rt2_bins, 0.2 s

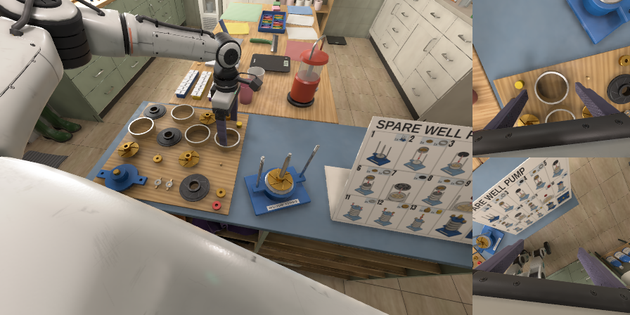R 360 -399 1201, 0 0 -100, -48 -88 0, 128. L 543 226 898, 0 0 -100, -99 -12 0, 112. Base. Head 23 54. Camera 137 28 1358, 54 23 -81, 39 -92 0

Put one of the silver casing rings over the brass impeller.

0 128 128 128 128 128 128 0 127 132 117 128 128 128 31 128 128 128 128 128
